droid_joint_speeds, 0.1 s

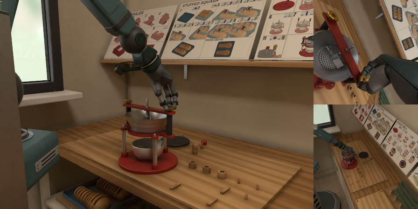R joints 51 5 130 4 -29, 350 -368 224, -15 -28 -95, 88 -48 0, 19, tips 16 27 124, 23 61 125, 7 61 125. Torso joints 650. Base. Camera -472 -365 382, 98 4 -18, 4 -100 0

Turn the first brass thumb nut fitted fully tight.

[0.06, 0.06, -0.13, 0.23, 0.57, 0.96, 0.000, 0.000, 0.000, 0.000, 0.000, 0.000, 0.000, 0.000, 0.000, 0.000, 0.000, 0.000, 0.00]
